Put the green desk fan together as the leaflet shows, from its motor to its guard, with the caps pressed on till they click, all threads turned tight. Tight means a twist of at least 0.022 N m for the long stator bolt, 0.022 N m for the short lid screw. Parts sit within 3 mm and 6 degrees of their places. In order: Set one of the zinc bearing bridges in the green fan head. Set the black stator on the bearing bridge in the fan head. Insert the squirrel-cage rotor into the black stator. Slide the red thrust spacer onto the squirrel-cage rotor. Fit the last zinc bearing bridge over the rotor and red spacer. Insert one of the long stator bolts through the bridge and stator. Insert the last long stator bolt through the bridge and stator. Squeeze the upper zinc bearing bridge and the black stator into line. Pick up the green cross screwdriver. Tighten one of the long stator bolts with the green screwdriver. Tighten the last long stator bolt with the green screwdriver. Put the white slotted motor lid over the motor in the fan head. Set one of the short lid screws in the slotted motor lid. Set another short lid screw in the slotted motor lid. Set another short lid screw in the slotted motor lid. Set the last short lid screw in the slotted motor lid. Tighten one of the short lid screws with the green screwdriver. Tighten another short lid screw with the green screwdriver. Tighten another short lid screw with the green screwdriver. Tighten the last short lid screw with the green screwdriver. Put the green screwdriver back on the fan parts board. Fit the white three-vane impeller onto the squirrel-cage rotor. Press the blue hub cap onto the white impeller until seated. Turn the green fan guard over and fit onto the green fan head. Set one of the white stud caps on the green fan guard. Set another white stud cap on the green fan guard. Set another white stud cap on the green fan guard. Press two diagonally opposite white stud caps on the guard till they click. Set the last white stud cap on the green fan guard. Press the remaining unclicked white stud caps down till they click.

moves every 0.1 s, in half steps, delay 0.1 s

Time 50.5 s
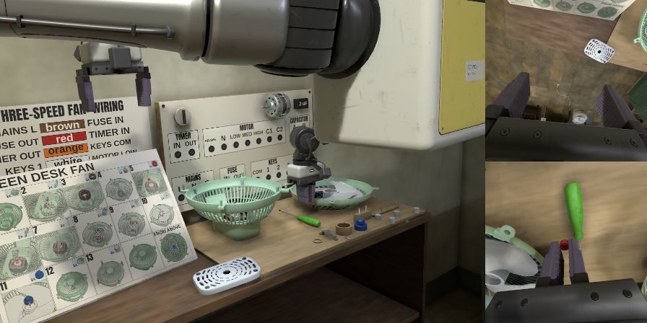C512 R537586535500600500417500444011e613511538 L441510438500600500578500562094e421475360

R441412484
R430422483
R413446477
R400470475
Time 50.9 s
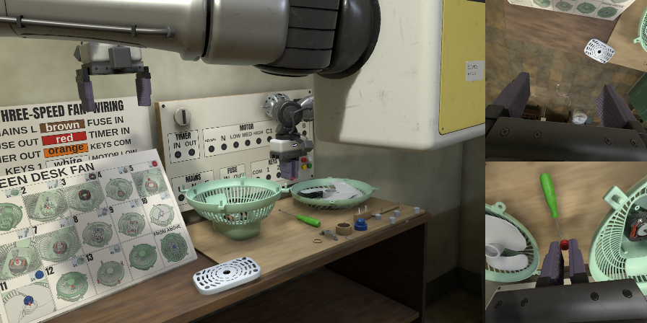C512 R524568532500600500417500444011e601506540 L441509438500600500578500562094e421475360

R396496471
R394514472
R400534475
R407544475
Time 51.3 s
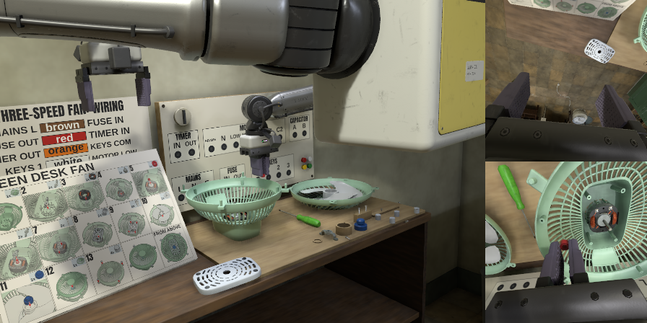C512 R502568526500600500417500444011e579509536 L441509438500600500578500562094e421475360

R425544479
R446536485
R469524494
R487512497
